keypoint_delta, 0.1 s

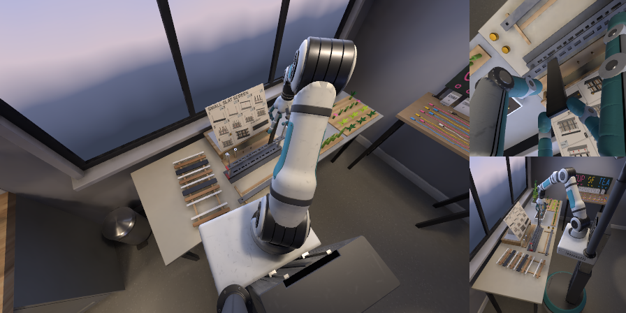R 240 664 667, 0 100 0, -55 0 84, 42, tips 0 -24 143, 100 -33 140, 22 23 145, -22 22 145, -89 -29 145. Base. Camera 1015, 0 83 55, 100 0 0

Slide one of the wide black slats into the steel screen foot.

R500503500492501513508501488t500500500i501501500m493498498r507499498l500500500 B500500500
